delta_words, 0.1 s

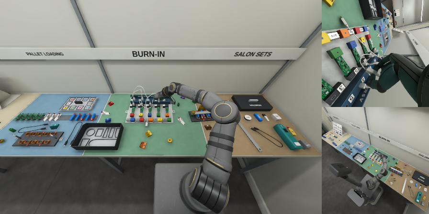R -17 571 593, 0 87 50, -100 1 -1, 3, tips 15 27 90, 16 48 92, 6 38 53. Base. Head 0 48. Camera 699, 0 74 67, 100 0 0

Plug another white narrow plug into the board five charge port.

R left 3 down 35 away 37 tipaway 5 cw 1 tipleft 1 close 3t502515493i503486491m500500501 B500500500
